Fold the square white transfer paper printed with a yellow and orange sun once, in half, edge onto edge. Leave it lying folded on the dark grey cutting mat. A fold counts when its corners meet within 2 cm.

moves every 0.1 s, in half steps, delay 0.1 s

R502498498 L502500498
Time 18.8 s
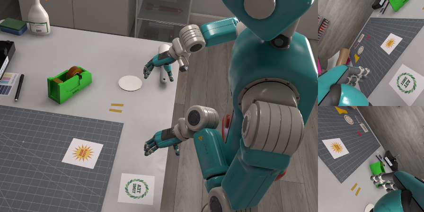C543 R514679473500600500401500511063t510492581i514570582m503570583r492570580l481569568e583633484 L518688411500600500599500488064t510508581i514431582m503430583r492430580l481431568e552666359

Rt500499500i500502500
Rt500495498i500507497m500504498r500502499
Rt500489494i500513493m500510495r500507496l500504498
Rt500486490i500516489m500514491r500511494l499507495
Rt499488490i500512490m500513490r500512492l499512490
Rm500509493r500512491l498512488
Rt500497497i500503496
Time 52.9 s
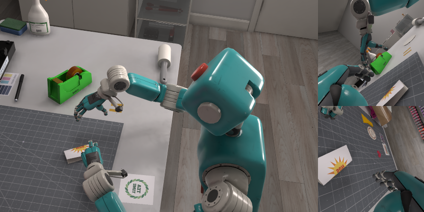C543 R465712460495599511406499467063t510487578i514574579m503575580r492575577l482572565e530700474 L473715424492581558531557424051t510500582i516439582m505439582r494473544l486474539e513710350

hold
hold
hold
hold
hold
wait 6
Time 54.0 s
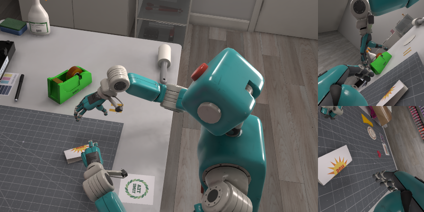C543 R465712460495599511406499467063t510487578i514574579m503575580r492575577l482572565e530700474 L473715424492581558531557424051t510500582i516439582m505439582r494473544l486474539e513710350

done
